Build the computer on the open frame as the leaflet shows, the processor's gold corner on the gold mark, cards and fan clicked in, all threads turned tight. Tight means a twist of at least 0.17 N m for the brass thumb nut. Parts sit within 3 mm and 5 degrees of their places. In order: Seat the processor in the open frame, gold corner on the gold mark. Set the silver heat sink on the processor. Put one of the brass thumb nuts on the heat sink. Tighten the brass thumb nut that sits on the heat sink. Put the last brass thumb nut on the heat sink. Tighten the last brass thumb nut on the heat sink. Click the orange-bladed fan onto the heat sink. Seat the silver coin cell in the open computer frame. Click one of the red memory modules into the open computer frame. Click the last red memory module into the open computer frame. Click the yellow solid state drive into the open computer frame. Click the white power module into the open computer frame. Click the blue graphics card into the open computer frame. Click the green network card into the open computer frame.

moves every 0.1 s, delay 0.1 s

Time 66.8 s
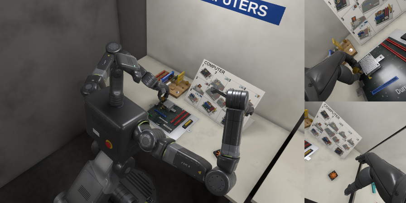C544 R591694428500600500569500573096t515488623i521606624m504606625r487607622l472604602e564705362 L518761531499600500419499441017t513469624i523438625m506436625r490457556l478458551e442699568

L499500501500550500500e464497506
L500500500500545499500
L501499500499541499500
L501499500499538499500
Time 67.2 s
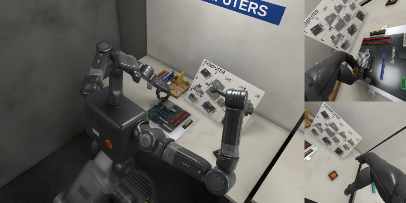C544 R591694428500600500569500573096t515488623i521606624m504606625r487607622l472604602e564705362 L518761531499600501400499505018t515470624i523438624m506437625r490457556l478458551e427699570

L501499500499538499500
L501499500499539500500t499486496m501503499e506529503
L501500499500541500500e514541502
L501500499500545500500
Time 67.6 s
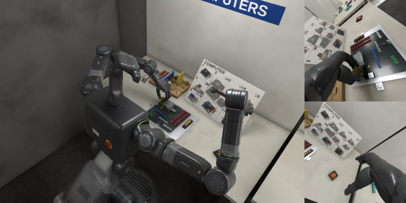C544 R591694428500600500569500573096t515488623i521606624m504606625r487607622l472604602e564705362 L518761531499600501417499556018t517470624i523438624m506437625r490457556l478458551e426705571

L501500499499551500500t497485496
L501499499499555501500
L501499498499555501500
L501500498499555500500m500503498e550500484
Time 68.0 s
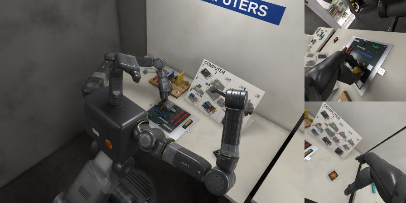C544 R591694428500600500569500573096t515488623i521606624m504606625r487607622l472604602e564705362 L518761532500600501474499597018t517470624i523437625m507437625r490457556l478458551e438716570

L500499498499556500500e549493481
L500499498500557500500
L500499497500555501500e545488477
L500499496500555501500e540472476
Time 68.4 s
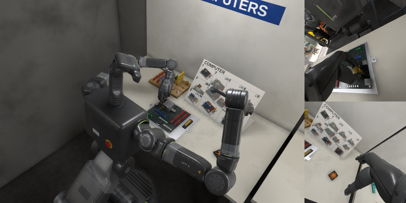C544 R591694428500600500569500573096t515488623i521606624m504606625r487607622l472604602e564705361 L518761532501600500549500587018t517469624i524437625m507436624r490457556l478458551e457715563

L500499497501552501500e533461475
L499499497500534501500t496487495i499505499e521472482
L499499497500514501500
hold
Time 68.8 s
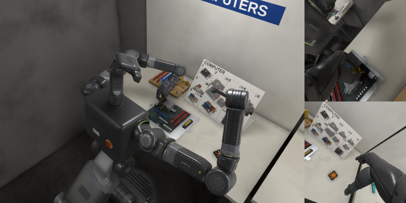C544 R591694428500600500569500573096t515488623i521606624m504606625r487607622l472604602e564705361 L519761532500600500589500546018t517468624i524436625m507435625r490457556l478458551e469704555

L499499497500501500500
Lt495488496m499505498
L499499500500500500500
hold
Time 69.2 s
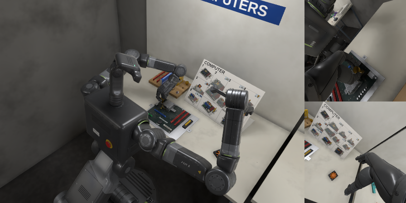C544 R591694428500600500569500573096t515488623i521606624m504606625r487607622l472604602e564705362 L519761532500600500589500545018t516468624i524436625m506435624r490457556l478458550e469703555

L499499499
hold
Lt497490497m500506498
L499499497t499496499i500502500m500503500
L498499496t500501500i500499500m500499500
L498499496501499500500
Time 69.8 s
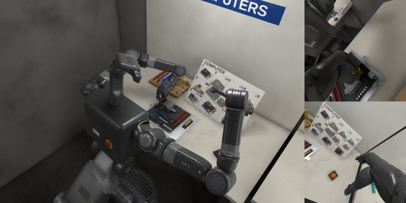C544 R591694428500600500569500573096t515488623i521606624m504606625r487607622l472604602e564705362 L519761532500600500589500545019t515469624i524436625m506434625r490457556l478458551e469703555

L498500497501498500500t499501500i500498500m500498500
L498500499500484500500t499501500i500498500m500497500
L498500500500463500500t499503500i500496500m500496500e483502513
L498499502500449500500t500506500i500496500r500502503l500502504
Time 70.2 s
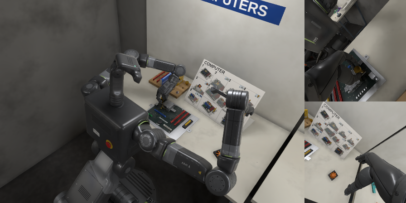C544 R591695428500600500569500573096t515488623i521606624m504606625r487607622l472604602e564705362 L519761531500600500581500558024t514471624i524433625m506432625r490457556l478458550e468704556

L498499501500445500500t501507500r500503504l500501503e463499522
L498499500500444500500t501504500r500502506l501502505
L498498500500444500500m500499500e454494520
L498498500500444500500l500500502
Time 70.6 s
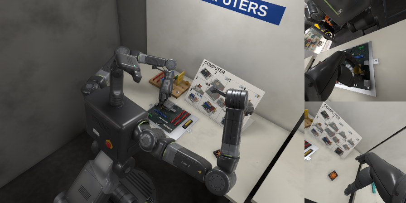C544 R591694428500600500569500573096t515488623i521606624m504606625r487607622l472604602e564705362 L519761531499600501517499598033t515478624i524429625m506430625r490460562l479460555e454704564

L498498500500445499500r500500502l500500502e455486512
L498499500500445499500r500500502
L499498500500447499500r500500502l500500502e464472502
L499499499500452499500r500500502l500500502
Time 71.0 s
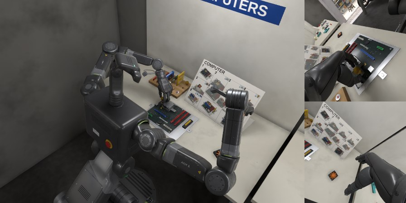C544 R591694428500600500569500573096t515488623i521606624m504606625r487607622l472604602e564705361 L518761531499600501443499582034t515478624i524429625m506429625r490460564l478461558e436699569

L499498499500459499500e487459490
L499498499500464499500e499450482
L499499499500469499500e511441472
L499499500500475500500
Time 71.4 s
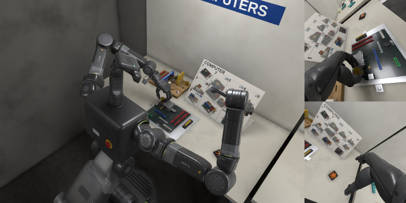C544 R591694428500600500569500573096t515488623i521606624m504606625r487607622l472604602e564705362 L518761531500600501408499539034t515478624i524429625m506429625r490460566l478461559e430682565

L499499501499480500500
L498499501499482500500e516468473
L498499500500482500500e508487488
L499499499500483500500
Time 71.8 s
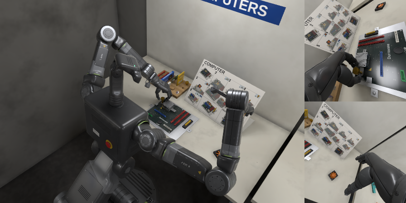C544 R591694428500600500569500573096t515488623i521606624m504606625r487607622l472604602e564705362 L518761531499600500401499511034t515478624i524429625m506429625r490460566l478461559e436664553

L500500500500480500500e495521517
L500499501500470500500
L500499501500459500500
L500498500500451499500
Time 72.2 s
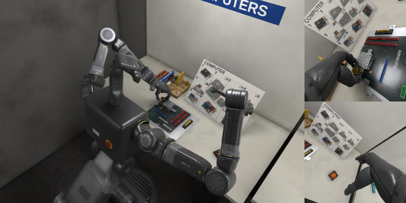C544 R591694429500600500569500573096t515488623i521606624m504606625r487607622l472604602e564705362 L518761531499600500403499476034t515478624i524429625m506429625r490460566l478461559e436669557

L500499499501447499500e540496484
L499499500501445500500
L499500501500445500500e546503478
L499500501500445500500e541522491
